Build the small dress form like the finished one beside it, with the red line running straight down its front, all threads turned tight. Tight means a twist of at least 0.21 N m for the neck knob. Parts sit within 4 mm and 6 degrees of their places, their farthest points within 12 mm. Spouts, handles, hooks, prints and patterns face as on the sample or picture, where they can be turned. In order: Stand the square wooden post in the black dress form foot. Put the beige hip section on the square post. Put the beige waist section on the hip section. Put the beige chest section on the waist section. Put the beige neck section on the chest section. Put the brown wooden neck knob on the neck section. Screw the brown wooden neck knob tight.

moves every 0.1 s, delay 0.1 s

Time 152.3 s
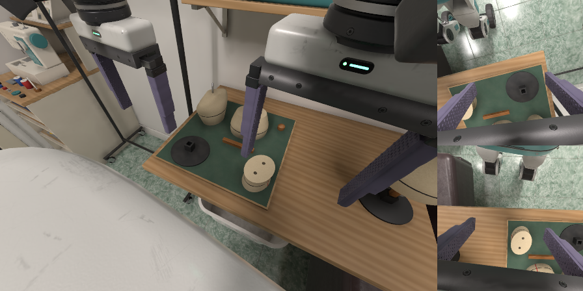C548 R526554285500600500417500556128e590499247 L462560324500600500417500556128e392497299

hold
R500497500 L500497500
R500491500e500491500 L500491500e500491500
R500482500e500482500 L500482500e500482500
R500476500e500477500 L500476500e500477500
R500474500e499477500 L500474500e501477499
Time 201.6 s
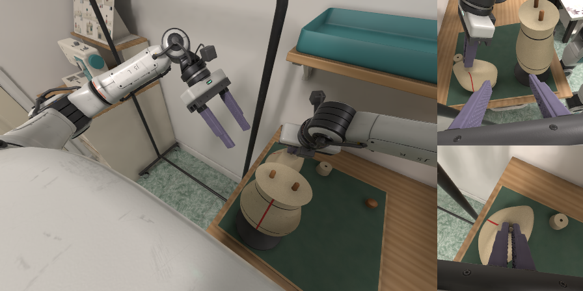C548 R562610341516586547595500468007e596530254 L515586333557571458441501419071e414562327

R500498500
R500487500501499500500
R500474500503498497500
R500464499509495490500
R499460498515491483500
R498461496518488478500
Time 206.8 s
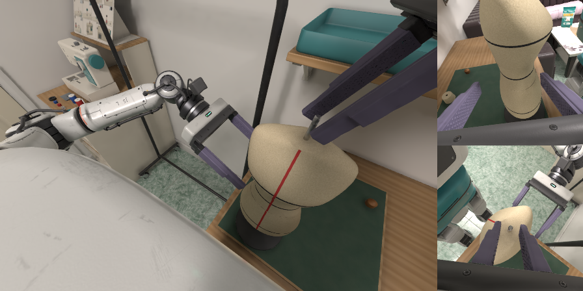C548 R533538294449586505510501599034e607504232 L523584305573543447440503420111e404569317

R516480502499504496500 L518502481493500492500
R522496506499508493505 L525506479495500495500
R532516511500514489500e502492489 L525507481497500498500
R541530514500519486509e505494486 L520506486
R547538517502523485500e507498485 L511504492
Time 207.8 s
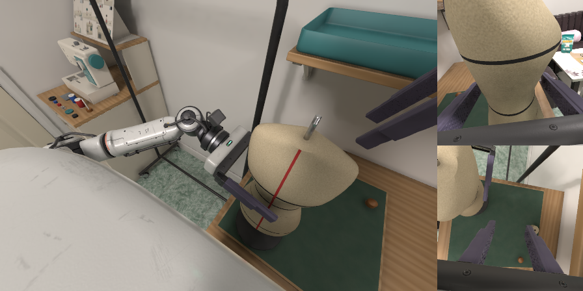C548 R571559308495593536567477570055e613503218 L537586291577526442440500420114e412582314

R525550521522524504500
R520548520522521507504e513524490
R518549521518521510500e510529501
R519552523514523512503e509541510
R521555526509525514500e504545519
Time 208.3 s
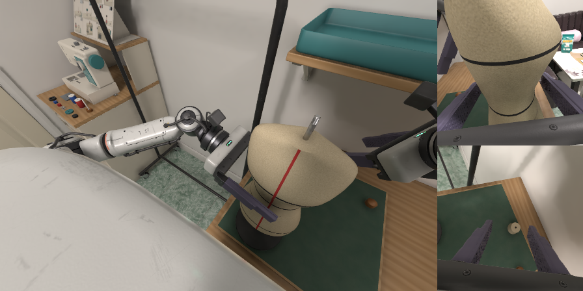C548 R584587320508575566592469524070e619519217 L537587292577526443440500420114e412582314

R522555527504526515500e498543525
R523555528500528515500e490539533
R524555528496529515500e484535538 Le499499501
R523553528493530513500e476531543
R522549527491531511500
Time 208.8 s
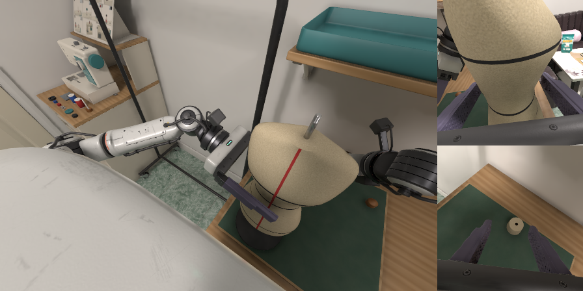C548 R596616334521578559596495473069e613539235 L537586291577526443440500420114e412581314

R517540522492526509500
R511528515494519506500
R506515508496511503500
R502505503
hold
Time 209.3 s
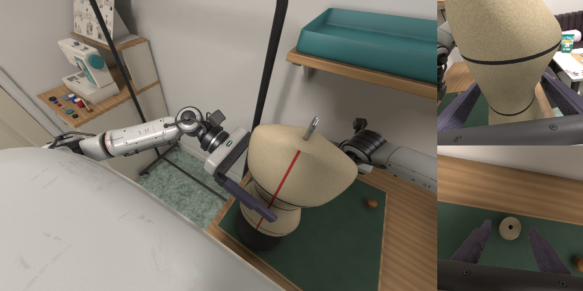C548 R603633342529587541581500442069e602547247 L537587291577526443440500420114e412581314

hold
R502510502
R504520504
R503524505
R503520505
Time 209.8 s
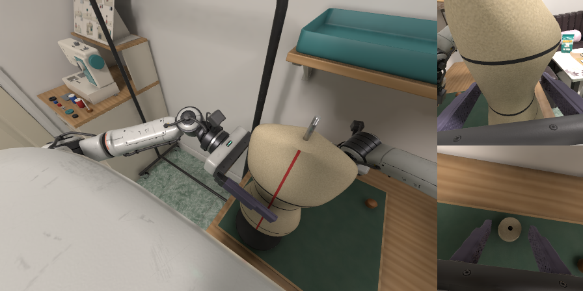C548 R604638344529587541581500441069e599552249 L537587291577526443440500420114e412581314

R502513502
hold
hold
hold
R500500500500500499466
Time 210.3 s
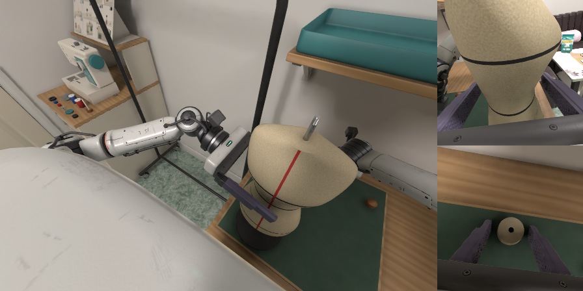C548 R604643345529587541581500442069e598554250 L537587291577526442440500420114e412581314

hold
R500500500500500500500
hold
hold
hold
